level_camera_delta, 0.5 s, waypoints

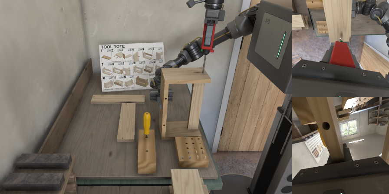R 85 564 882, 6 0 -100, 100 0 6, 18. L 247 262 895, -2 100 0, 25 0 97, 42. Base. Camera 741, 0 51 86, 100 -1 0

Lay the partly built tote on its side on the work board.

R500500499500500500482 L473483476500498500490 B500500500
